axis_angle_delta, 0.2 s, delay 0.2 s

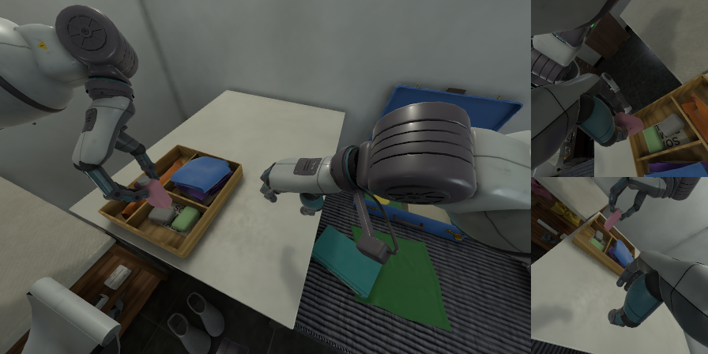R 465 63 161, 22 4 -98, 12 99 7, 55, tips 22 20 153, 29 96 155, 6 96 154. L 363 369 199, 4 -27 -96, 99 12 0, 25, tips 21 -33 153, 30 -78 155, 6 -79 154. Base. Head 22 49. Camera 237 29 499, 61 25 -75, 37 -93 0

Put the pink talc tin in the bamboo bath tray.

right position: 0.0 0.0 0.0; gripper: 5.5; thumb: 0.0 0.0 0.0; index: 0.0 0.0 0.0; middle: 0.0 -0.1 0.0
left position: -3.0 -1.3 -2.8; rotation: -0.04 0.10 -0.99 6.0; gripper: 1.0; thumb: 0.2 -1.5 -0.4; index: 0.0 1.1 -0.3; middle: 0.0 0.4 -0.2
